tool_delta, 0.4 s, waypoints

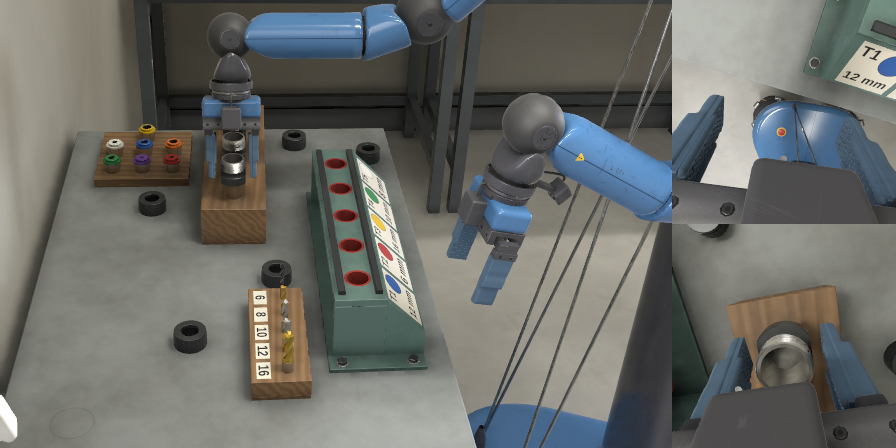R -145 820 1423, 2 97 -26, -100 0 -7, 58. L 208 749 1047, -24 97 -5, -21 0 98, 94. Base. Camera 947, 2 54 84, 100 -4 0

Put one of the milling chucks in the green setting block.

R500500500499500500472 L500500500
